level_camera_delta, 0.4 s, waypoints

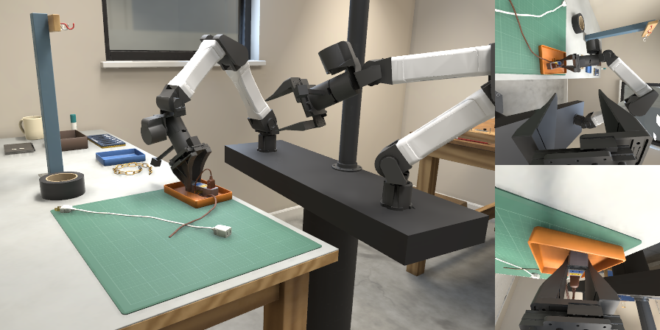R -151 380 1159, 48 80 -38, 61 1 79, 29. L 69 151 1024, -76 44 49, -34 -90 28, 75. Camera 398, 0 26 96, 100 -1 0

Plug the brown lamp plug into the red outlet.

R501499501500500500519 L500500500500500500500
